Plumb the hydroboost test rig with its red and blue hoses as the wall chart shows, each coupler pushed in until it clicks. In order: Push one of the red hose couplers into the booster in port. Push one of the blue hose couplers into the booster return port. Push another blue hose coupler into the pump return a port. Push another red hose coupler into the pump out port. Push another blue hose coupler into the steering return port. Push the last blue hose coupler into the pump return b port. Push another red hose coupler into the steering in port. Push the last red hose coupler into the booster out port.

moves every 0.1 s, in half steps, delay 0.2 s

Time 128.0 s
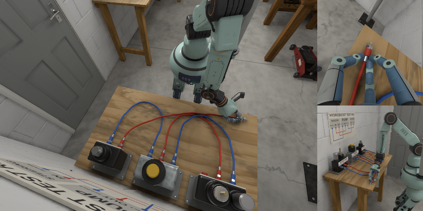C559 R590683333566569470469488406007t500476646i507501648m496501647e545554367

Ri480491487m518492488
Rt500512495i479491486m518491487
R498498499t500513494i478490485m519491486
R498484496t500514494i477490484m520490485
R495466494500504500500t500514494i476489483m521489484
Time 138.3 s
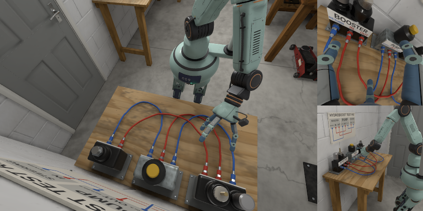C559 R542644299455561435414489550142t500418646i571541647m429541647e553537389

hold
hold
hold
hold
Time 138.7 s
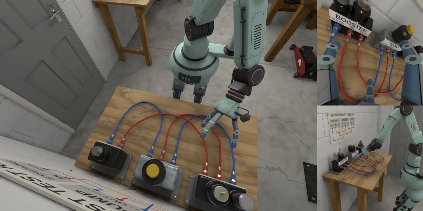C559 R542642301455561435414489550142t500418646i571541647m429541647e553535391

hold
hold
hold
hold
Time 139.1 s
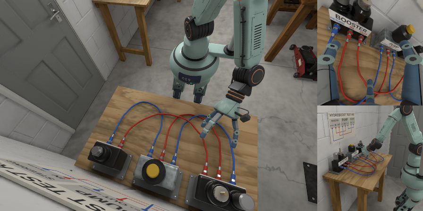C559 R542642301454561435414489550142t500418646i571541647m429541647e553535391

hold
hold
hold
hold
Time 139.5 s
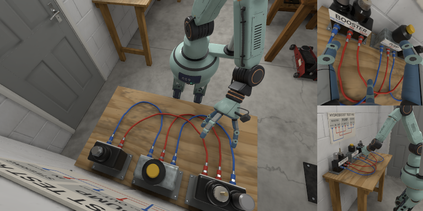C559 R542642301454561435414489550142t500418646i571541647m429541647e553535391

done
